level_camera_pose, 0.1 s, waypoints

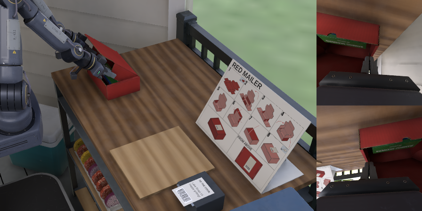R -187 1067 1551, 63 69 35, -43 -6 90, 2. L -287 1069 1730, 63 69 35, -54 6 84, 2. Base. Camera 2043, 0 62 78, 100 -1 0
R453767638563569535457494590002 L428767682563569535446506584002 B500500500

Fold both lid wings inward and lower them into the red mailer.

R453770638568562538456493590000 L428770682569562538447507584000
